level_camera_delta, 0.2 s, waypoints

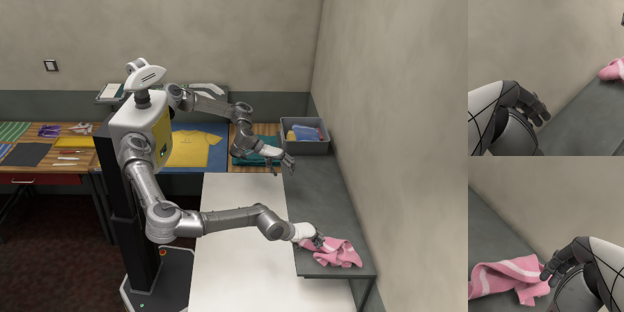R 267 1049 848, 25 97 8, 92 -26 29, 44, tips 14 21 134, 24 81 135, 6 81 135, -11 81 131. L 219 1032 1234, 42 90 -15, -84 45 32, 61, tips 12 -12 134, 25 -90 135, 7 -90 135, -11 -90 131. Base. Camera 1485, 0 61 80, 100 0 0

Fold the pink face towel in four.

R510503498500496499501t500500500i500500500m500500500r500500500 L499511477498502497501t500500500i500500500m500500500r500500500 B500500500
